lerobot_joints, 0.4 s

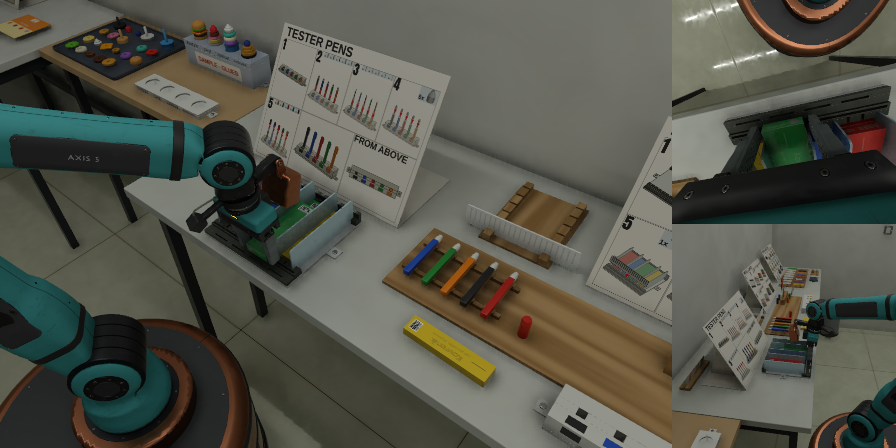R joints 19 -26 135 4 66 -37, 380 -94 38, 10 3 -99, -29 96 0, 66. Base. Camera 155 -769 734, 37 63 -68, 84 -54 -5
{"j1.pos": 18.8, "j2.pos": -26.0, "j3.pos": 134.8, "j4.pos": 3.8, "j5.pos": 66.4, "j6.pos": -36.8, "grip.pos": 60, "forward.pos": 0.0, "left.pos": 0.0, "turn_left.pos": 0.0}

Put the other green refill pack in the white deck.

{"j1.pos": 19.9, "j2.pos": -26.8, "j3.pos": 135.3, "j4.pos": 4.1, "j5.pos": 66.9, "j6.pos": -37.9, "grip.pos": 57, "forward.pos": -0.1, "left.pos": 0.2, "turn_left.pos": 0.0}
